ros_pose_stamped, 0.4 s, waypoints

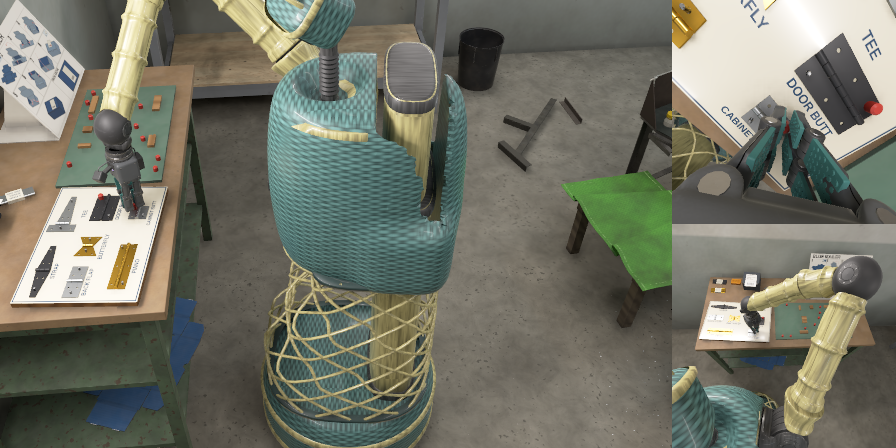R 567 1 46, 0 0 -100, 64 -77 0, 8. Base. Camera -40 1354 1208, 4 -74 -67, -100 -5 0
pose: {position: {x: 0.5668, y: 0.0006, z: 0.0464}, orientation: {x: -0.940, y: -0.342, z: 0.002, w: 0.000}}
gripper: {position: 0.0081}
base: {forward: 0.0000, left: 0.0000, turn_left: 0.000}

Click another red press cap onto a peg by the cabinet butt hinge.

pose: {position: {x: 0.5669, y: 0.0005, z: 0.0487}, orientation: {x: -0.940, y: -0.341, z: 0.000, w: 0.001}}
gripper: {position: 0.0202}
